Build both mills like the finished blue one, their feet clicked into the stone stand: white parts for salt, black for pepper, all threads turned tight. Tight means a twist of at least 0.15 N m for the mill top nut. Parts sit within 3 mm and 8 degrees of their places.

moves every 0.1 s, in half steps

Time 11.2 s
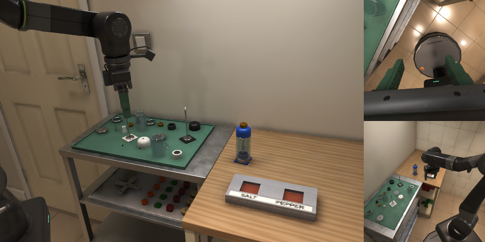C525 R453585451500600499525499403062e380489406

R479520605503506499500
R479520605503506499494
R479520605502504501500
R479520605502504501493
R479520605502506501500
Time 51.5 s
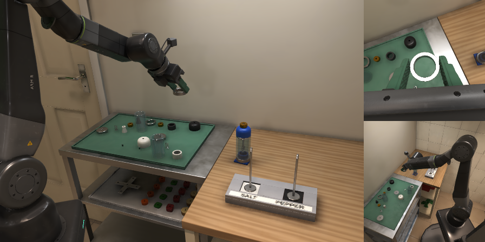C525 R494590503541576550577500436048e413494423

R562490416498478499500
R559494417497478501500
R559498417499478502500
R558500414500478500500
R556502414501478498500
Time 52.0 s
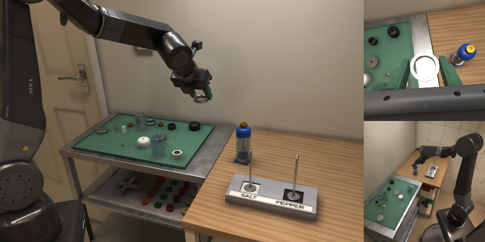C525 R511589480530577557589500454048e421494414

R555506413500476500500
R555510413498478499500
R554514410498478499500
R551518411500478500500
R549520410500478500500
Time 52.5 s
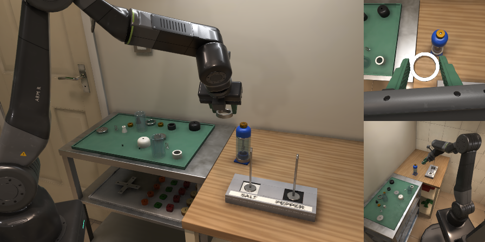C525 R526593456517577562597500474048e435498408

R549522410500480500500
R548524412500480500500
R543530419500480500500
R539534428498484499500
R527532451498490499500
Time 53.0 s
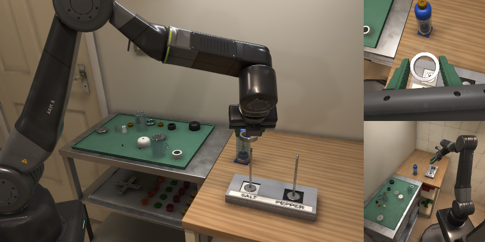C525 R539602434505577564600500491048e453507401

R511524474501494498500
R501512492
hold
hold
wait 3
R497498501
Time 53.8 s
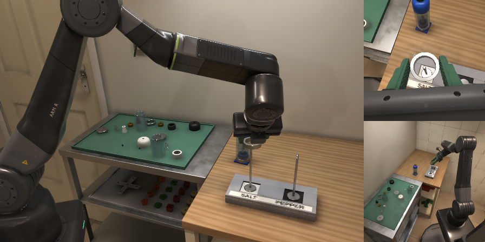C525 R539604432505577564600500493048e457509399

R495498502
hold
hold
hold
R498506499
